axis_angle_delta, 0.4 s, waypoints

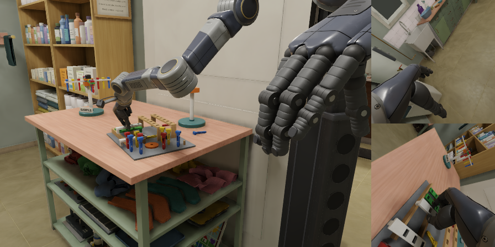R 428 -522 874, -32 -13 -94, 38 -92 0, 7, tips 15 31 124, 15 62 125, 7 43 68, -10 40 61, -21 40 55. L 285 406 1129, 0 0 -100, -100 0 0, 96, tips 15 12 123, 21 -106 124, 4 -106 125, -13 -107 122, -28 -104 102. Base. Camera 486 626 1215, -26 -92 -28, -96 27 0

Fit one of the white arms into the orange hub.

right position: -6.1 -4.3 6.1; rotation: 0.01 0.02 1.00 15.3; gripper: 0.0; thumb: 0.1 1.3 -0.3; index: 0.2 -1.2 -0.4; middle: 0.0 0.0 -0.5; ring: 0.0 0.1 -0.3; little: 0.0 0.1 -0.3
left position: 0.0 0.0 0.0; rotation: 0.28 -0.96 0.02 0.1
base: 0.0 0.0 0.0
